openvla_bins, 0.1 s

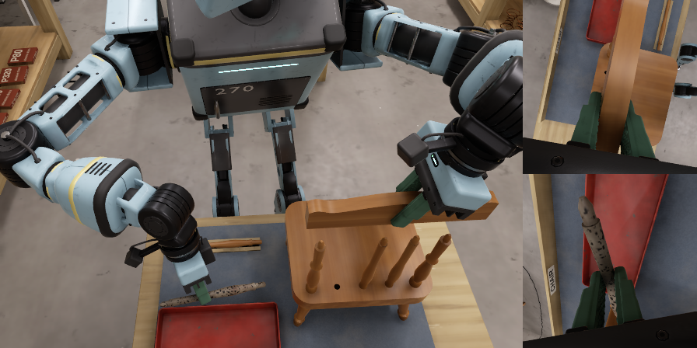R -112 228 770, 20 80 56, -39 -46 80, 12. L 191 50 561, -33 59 74, -6 -79 61, 20. Base. Camera 921, -1 -61 -79

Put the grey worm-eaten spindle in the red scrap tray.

127 140 134 137 138 131 0 128 128 128 128 128 128 1 128 128 128
